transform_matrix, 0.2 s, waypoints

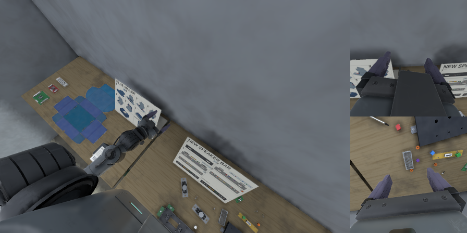R 226 -710 166, 0 0 -100, 8 100 0, 94. L 371 252 400, 89 -6 -46, -15 -98 -15, 94. Base. Head 37 66. Camera 207 35 1035, 32 24 -92, 60 -80 0
right matrix: -0.997 0.081 -0.005 0.226 0.081 0.997 0.000 -0.710 0.005 -0.001 -1.000 0.166; gripper: 0.094
left matrix: 0.437 -0.146 0.887 0.371 -0.195 -0.979 -0.065 0.252 0.878 -0.145 -0.456 0.400; gripper: 0.094
base: 0.000 0.000 0.000
head: 0.643 1.157

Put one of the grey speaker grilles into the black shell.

right matrix: -0.997 0.081 -0.003 0.226 0.081 0.997 0.000 -0.710 0.003 -0.001 -1.000 0.166
left matrix: 0.438 -0.146 0.887 0.370 -0.195 -0.979 -0.064 0.252 0.878 -0.145 -0.457 0.400
base: 0.001 -0.001 0.012
